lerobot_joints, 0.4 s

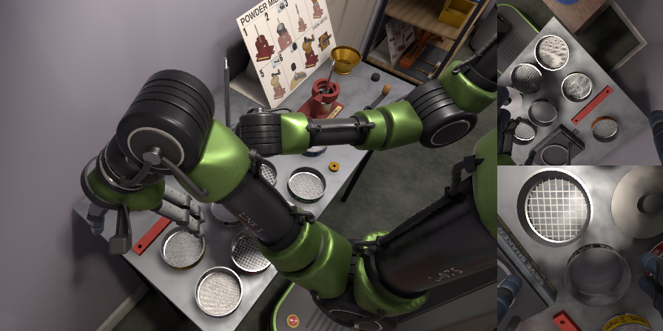R joints -49 11 86 -39 -86 -106, 443 89 112, 0 -1 -100, -90 44 0, 110, tips 0 -65 146, 12 63 147, -12 63 147. L joints 19 0 141 -14 -102 -166, 404 361 333, 0 0 -100, 75 66 0, 126, tips 0 75 145, 12 -74 147, -12 -74 147. Torso joints 800. Base. Camera 170 432 785, 34 -45 -82, -78 -62 2
{"right_j1.pos": -48.9, "right_j2.pos": 10.9, "right_j3.pos": 86.3, "right_j4.pos": -38.6, "right_j5.pos": -86.0, "right_j6.pos": -106.5, "right_grip.pos": 88, "right_thumb_x.pos": 0.0, "right_thumb_y.pos": -64.6, "right_thumb_z.pos": 145.5, "right_index_x.pos": 11.5, "right_index_y.pos": 63.0, "right_index_z.pos": 146.6, "right_middle_x.pos": -11.5, "right_middle_y.pos": 63.0, "right_middle_z.pos": 146.6, "left_j1.pos": 19.1, "left_j2.pos": -0.2, "left_j3.pos": 140.7, "left_j4.pos": -14.1, "left_j5.pos": -102.1, "left_j6.pos": -165.9, "left_grip.pos": 100, "left_thumb_x.pos": 0.0, "left_thumb_y.pos": 75.2, "left_thumb_z.pos": 145.4, "left_index_x.pos": 11.5, "left_index_y.pos": -74.1, "left_index_z.pos": 146.5, "left_middle_x.pos": -11.5, "left_middle_y.pos": -74.1, "left_middle_z.pos": 146.5, "t1.pos": 799.9, "forward.pos": 0.0, "left.pos": 0.0, "turn_left.pos": 0.0}

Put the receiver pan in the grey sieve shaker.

{"right_j1.pos": -52.7, "right_j2.pos": 18.4, "right_j3.pos": 69.2, "right_j4.pos": -39.9, "right_j5.pos": -82.1, "right_j6.pos": -95.4, "right_grip.pos": 88, "right_thumb_x.pos": 0.0, "right_thumb_y.pos": -64.8, "right_thumb_z.pos": 145.4, "right_index_x.pos": 11.5, "right_index_y.pos": 63.3, "right_index_z.pos": 146.5, "right_middle_x.pos": -11.5, "right_middle_y.pos": 63.3, "right_middle_z.pos": 146.5, "left_j1.pos": 19.1, "left_j2.pos": -0.2, "left_j3.pos": 140.8, "left_j4.pos": -14.1, "left_j5.pos": -102.1, "left_j6.pos": -165.8, "left_grip.pos": 100, "left_thumb_x.pos": 0.0, "left_thumb_y.pos": 75.2, "left_thumb_z.pos": 145.4, "left_index_x.pos": 11.5, "left_index_y.pos": -74.1, "left_index_z.pos": 146.5, "left_middle_x.pos": -11.5, "left_middle_y.pos": -74.1, "left_middle_z.pos": 146.5, "t1.pos": 800.0, "forward.pos": 0.1, "left.pos": 0.0, "turn_left.pos": 0.0}
